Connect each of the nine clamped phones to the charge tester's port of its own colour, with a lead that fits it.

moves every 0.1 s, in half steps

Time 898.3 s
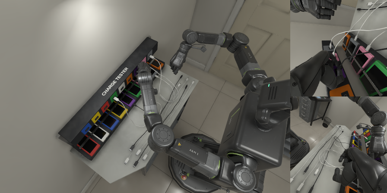C561 R549722417499600500444499417011t518528607i518565608m506543574r490540566l479540559e635689443 L487716410443571540442499419004t520466606i518440608m507455562r490457556l478459551e514676296

L495494498
L495492498
hold
L496492497
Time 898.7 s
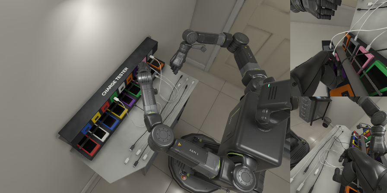C561 R549722417499600500444499417011t518528607i518565608m506543574r490540566l479540559e635689443 L487716410443572540442499419004t520466607i518440608m507455562r490457556l478459551e514675296

L500494496
L502494495
L504496495
hold
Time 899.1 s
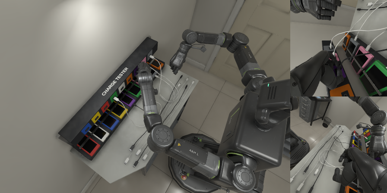C561 R549722417499600500444499417011t518528607i518565608m506543574r490540566l479540559e635689443 L487716410443571540442499419004t519466607i518440608m507455562r490457556l478459551e513675296

hold
hold
L499496498t500477484i505522484
L497496499t500476484i505523484
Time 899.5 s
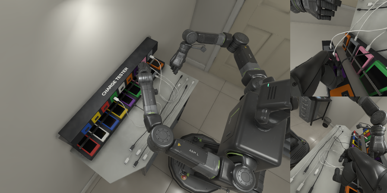C561 R549722417499600500444499417011t518528607i518565608m506543574r490540566l479540559e635689443 L487716410443571540442499419004t519466607i518440608m507455562r490457556l478459551e513675296

L496496500497500504500i505523483
L495496503492500506500
L495496503490498507500
L495496503492498506500
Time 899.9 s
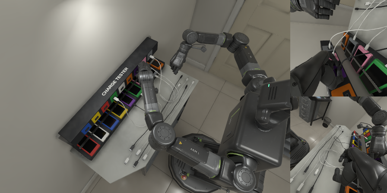C561 R549722417499600500444499417011t518528607i518565608m506543574r490540566l479540559e635689443 L487716410440571537442494419004t519466607i519440608m507455562r490457556l478459551e515674298

L496498500502500499500
L493496499512500494500
L493498499519500488500
L493498499517500489500
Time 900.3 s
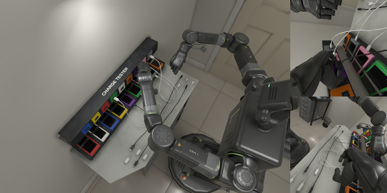C561 R549722417499600500444499417011t518528607i518565608m506543574r490540566l479540559e635689443 L487716410443571541442501418004t519466607i519440608m507455562r490457556l478459551e514676296

L493498499505500497500
L494498501492500506500e508486516
hold
hold
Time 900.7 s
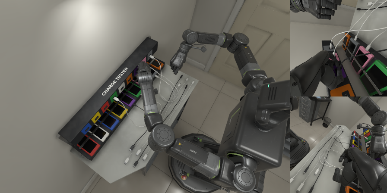C561 R549722417499600500444499417011t518528607i518565608m506543574r490540566l479540559e635689443 L487716410442571540442498419004t518466607i519440608m507455562r490457556l478459551e514675297

hold
hold
L494496501t501475482i505524482
Lt501474481i505525481
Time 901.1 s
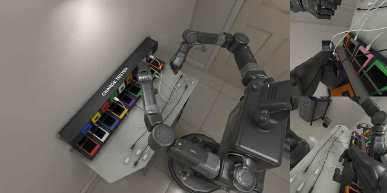C561 R549722417499600500444499417011t518528607i518565608m506543574r490540566l479540559e635689443 L487716410442571540442498419004t518466607i519440608m507455562r490457556l478459551e514675297

L492496502
L492496502504500498500t501473480i505525480
L490496503
hold
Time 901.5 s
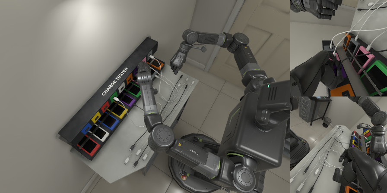C561 R549722417499600500444499417011t518528607i518565608m506543574r490540566l479540559e635689443 L487716410443572540442500419004t519466606i519440608m507455562r490457556l478459551e514676297

L491496505501498502500
hold
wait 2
L491498505
hold
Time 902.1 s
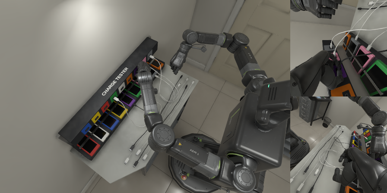C561 R549722417499600500444499417011t518528607i518565608m506543574r490540566l479540559e635689443 L487715410442571540442499418004t518466606i519440608m507455562r490457556l478459551e514675297

L489500505
hold
hold
L492500502
L496500500
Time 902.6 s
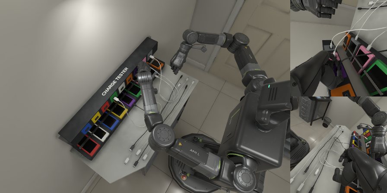C561 R549722417499600500444499417011t518528607i518565608m506543574r490540566l479540559e635689443 L487715410442571540442499418004t518466606i519440608m507455562r490457556l478459551e514675297

L499500498
L503500496
L504500495
L506498495
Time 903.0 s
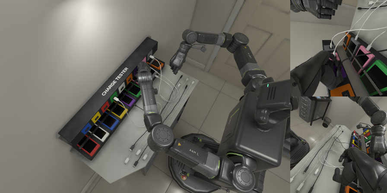C561 R549722417499600499444499417011t518528607i518565608m506543574r490540566l479540559e635689443 L487716410442571540443500418004t517466607i519440608m507455562r490457556l478459551e514675296

hold
hold
hold
L501498497t501485491i502515491
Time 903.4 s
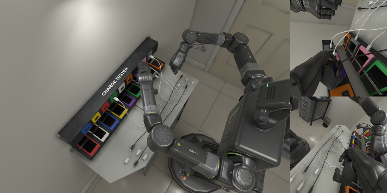C561 R549722417499600500444499417011t518528607i518565608m506543574r490540566l479540559e635689443 L487716410442571540443500418004t517466607i519440609m507455562r490457556l478459551e513674296

L499498498t501500500i500501500
Lt500501500i499499500
L502500499t500502500i497498500
L506500495501498502500t499502500i499497500
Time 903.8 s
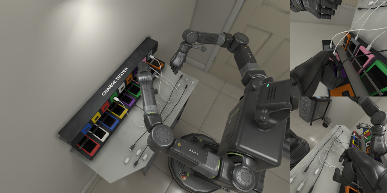C561 R549722417499600500444499417011t518528607i518565608m506543574r490540566l479540559e635689443 L487716410442571540442500418006t517468607i519439609m507455562r490457556l478459551e514675296

L512502489t500503500i499497500
L517502485500496500500t500505501i499496500
L517500485t500504500
L517500485t500501499m500501503r500501502l500501501
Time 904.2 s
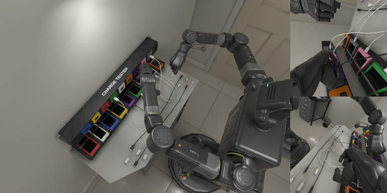C561 R549722417499600500444499417011t518528607i518565608m506543574r490540566l479540559e635689443 L490717408441571539444499417013t517472607i518435609m507455562r490457556l478459551e513672294

L517502485500498500500i499500499m500501506r500500504l500502505e501478493
Lr500501504e502484495
L505498493m500500506r500503504
Lt501499500m500500506r500503504
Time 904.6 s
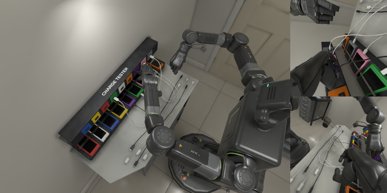C561 R549722417499600500444499417011t518528607i518565608m506543574r490540566l479540559e635689443 L491717407441571539445499417011t517471606i518435608m507456570r490459561l478461555e513670292

Lr500500503l501500502
Lm500501503r500499504
L501498497t500495500i501505500m500500502r500500503l501500504
L500500496
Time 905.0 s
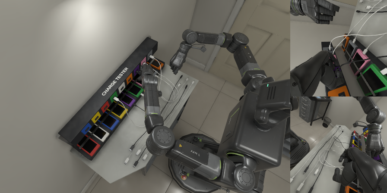C561 R549722417499600500444499417011t518528607i518565608m506543574r490540566l479540559e635689443 L491717407441571538445499417007t518469606i518437608m507456574r490459565l479461558e513670292

Li501505500
Li500505500
Lt500499500
Lt500499500
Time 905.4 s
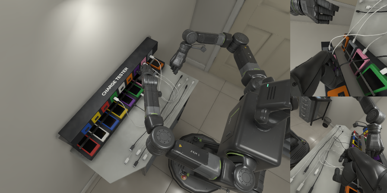C561 R549722417499600500444499417011t518528607i518565608m506543574r490540566l479540559e635689443 L491717406441571539445499417001t517465606i518443608m507456574r490460566l479461560e513670292

L501498497t500497500
L499498498t500500499i500502499
L497498499t501494496i502507496m500500498r500500498l500500498
L496498502t500501500i500501500m499500500r500500501l500501500
L495498503t501496498i501504498m500500498r500500499l500500499
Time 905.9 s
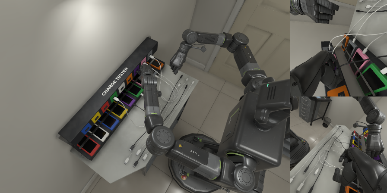C561 R549722417499600500444499417011t518528607i518565608m506543574r490540566l479540559e635689443 L491718407441571538445499417000t518463605i519446607m506456573r490460565l479461559e513670293

L493498504t501493497i501507496m500500497r500500497l500500497
L490496503i501506497r500500497l501500497
L488496504t500494498m500500497r500500497l501499497
L487494505t500495498m500500497r500500497l501499498
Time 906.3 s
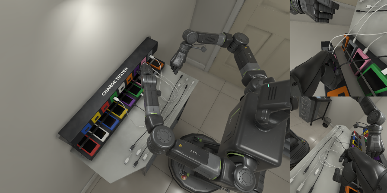C561 R549722417499600500444499417011t518528607i518565608m506543574r490540566l479540559e635689443 L491718408441571539444499417000t519463605i520446607m506456570r490460562l479461556e513672294

L482492505i500505498m500500497l500500498
L480490505i500504499m500500497r500500497l500500498
L478492505t499496499m500500497r500499497l500500498
L475494504m500500497l500499498
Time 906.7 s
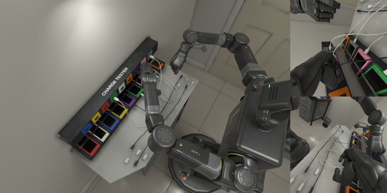C561 R549722417499600500444499417011t518528607i518565608m506543574r490540566l479540559e635689443 L491717409442571539444499417000t520463605i519446606m507456567r490460559l479460553e514672295

Lt499495499m500500497l500499498
L475498504r499499498
hold
Lm500499499l500499499
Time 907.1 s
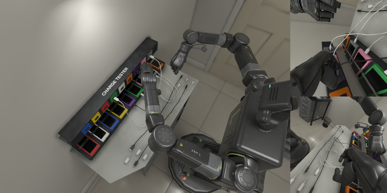C561 R550722416499600500444499417011t518528607i518565608m506543574r490540566l479540559e635689443 L491716409442571539444499417000t520463605i519446606m507456564r490459557l478459552e514673295

hold
L475498499i501505499r500498499
L474498497
L473500496
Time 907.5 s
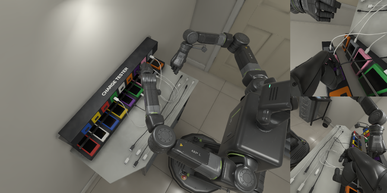C561 R549722417499600500444499417011t518528607i518565608m506543574r490540566l479540559e635689443 L490716408442571539444499417000t520463605i520446606m507455563r490457556l478458551e513673295

L473500496
L472500498
L477500498
Li500504499
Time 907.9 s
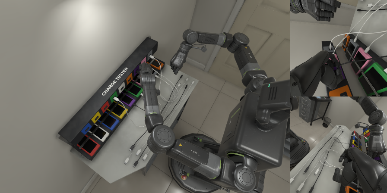C561 R549722417499600500444499417011t518528607i518565608m506543574r490540566l479540559e635689443 L489716409442571539444499417000t519463605i520446607m507455563r490457556l478458551e513673295

Lt499496499
Lt499497499i500503499
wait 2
L489498496t499498500i500503500m500500501r500500501l500500501
L500498496t498503501i499498501m500501505r500502504l500500503
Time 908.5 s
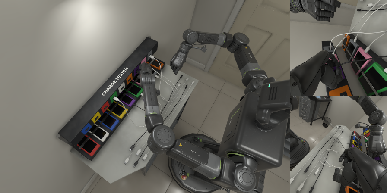C561 R549722417499600500444499417011t518528607i518565608m506543574r490540566l479540559e634689443 L489716408441571539444499417000t519462605i520445606m507455563r490457556l478458551e513673294

L503498496500500500500t498507502i498492501m500502508r500502507l501502506
L504496495t498509502i498490501m500500506r500502508l501502507
L507480492t499509502i498490501m500500506
L515464486t499507501m500501503r500501503l500501503e502468490
